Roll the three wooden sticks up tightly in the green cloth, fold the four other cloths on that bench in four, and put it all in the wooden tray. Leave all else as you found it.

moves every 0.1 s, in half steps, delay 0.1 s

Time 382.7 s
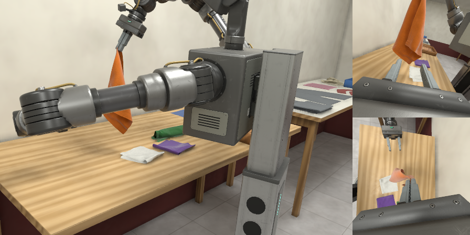C516 R449532579457588482418470549002e530473629 L427588537556507582583500444050e434555430

hold
hold
hold
hold
hold
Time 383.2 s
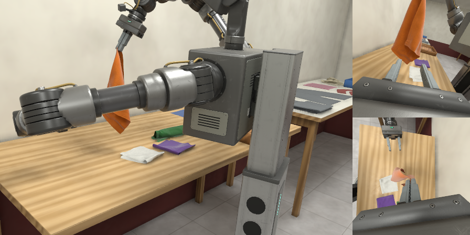C516 R449532579457588482418470549002e530473629 L427588537556507582583500444050e434555430

hold
hold
hold
hold
hold
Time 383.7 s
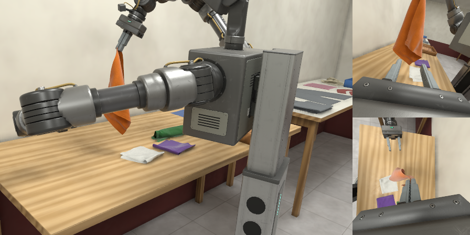C516 R449532579457588482418470549002e530473629 L427588537556507582583500444050e434555430

hold
hold
hold
hold
hold
